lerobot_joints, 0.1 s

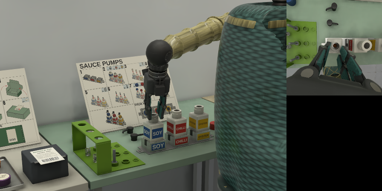R joints 96 17 83 127 79 92 -54, 517 102 150, 27 -8 -96, -29 -96 0, 29. Torso joints 656. Camera -858 918 660, 84 -47 -27, -49 -87 -1
{"j1.pos": 96.2, "j2.pos": 17.2, "j3.pos": 83.1, "j4.pos": 126.7, "j5.pos": 78.6, "j6.pos": 92.0, "j7.pos": -53.7, "grip.pos": 26, "t1.pos": 656.3}

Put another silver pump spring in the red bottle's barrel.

{"j1.pos": 96.3, "j2.pos": 17.4, "j3.pos": 84.0, "j4.pos": 126.0, "j5.pos": 79.8, "j6.pos": 91.6, "j7.pos": -54.0, "grip.pos": 26, "t1.pos": 656.4}
